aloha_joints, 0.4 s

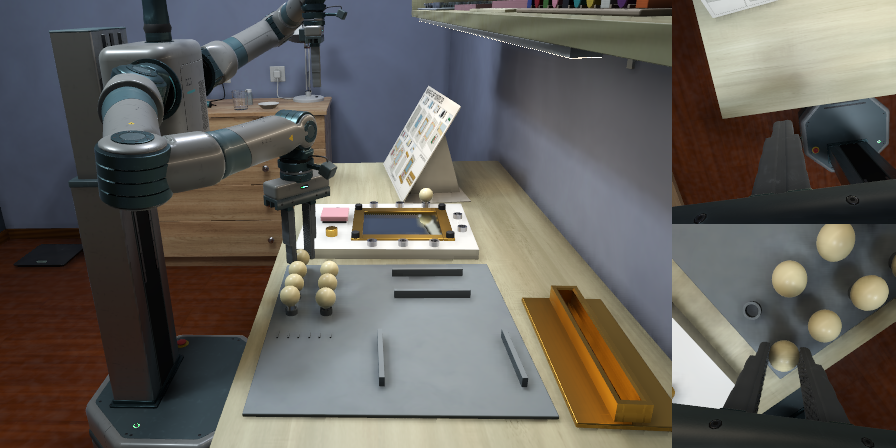R joints 68 73 -74 134 82 -91 -73, 417 -365 43, 0 0 -100, -73 -69 0, 34. L joints 119 67 -86 128 -61 106 -114, 402 338 302, 0 0 -100, 0 -100 0, 0. Torso joints 638. Base. Camera 557 -1406 512, -6 93 -36, 100 5 -3
[2.084, 1.163, -1.508, 2.239, -1.069, 1.845, -1.984, 0.00, 1.191, 1.271, -1.294, 2.333, 1.432, -1.584, -1.280, 0.26, 0.638, 0.000, 0.000, 0.000]

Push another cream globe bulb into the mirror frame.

[2.084, 1.163, -1.508, 2.238, -1.070, 1.845, -1.985, 0.00, 1.293, 1.227, -1.228, 2.339, 1.561, -1.694, -1.230, 0.19, 0.638, 0.000, 0.000, 0.000]
